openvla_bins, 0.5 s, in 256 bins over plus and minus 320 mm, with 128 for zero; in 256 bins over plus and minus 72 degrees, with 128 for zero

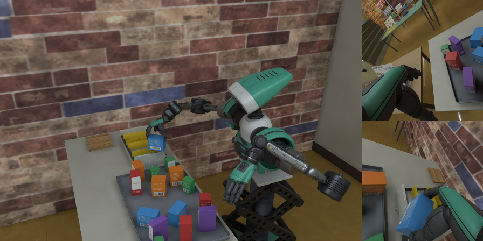R -136 99 1867, 0 90 44, -95 -13 27, 86, tips 14 -3 124, 24 99 126, 6 98 125, -10 42 56, -22 42 51. L 215 282 1297, 2 90 43, 74 -30 60, 96, tips 15 12 123, 21 -106 124, 4 -106 125, -13 -107 122, -28 -104 102. Base. Camera 1914, 0 -90 -44

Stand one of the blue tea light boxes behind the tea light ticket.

113 117 163 127 188 158 190 128 128 128 128 128 128 128 128 128 128 128 128 128 128 128 128 128 128 128 128 128 255 128 128 128 128 128 128 128 128 128 128 128 128 128 128 128 128 128 128
